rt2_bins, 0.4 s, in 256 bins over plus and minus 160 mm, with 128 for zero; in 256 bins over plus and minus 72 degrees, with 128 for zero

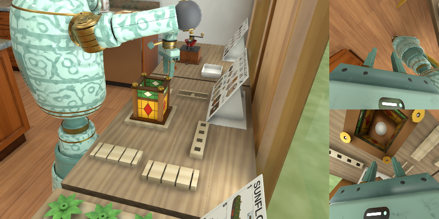R 415 -177 1021, 0 0 -100, 11 99 0, 42. L 302 407 1042, 2 0 -100, -16 -99 0, 42. Base. Camera -228 -1060 1468, 50 70 -51, 82 -57 3

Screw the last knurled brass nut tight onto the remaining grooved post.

0 98 64 144 128 128 128 157 128 128 128 128 128 128 159 128 128 128
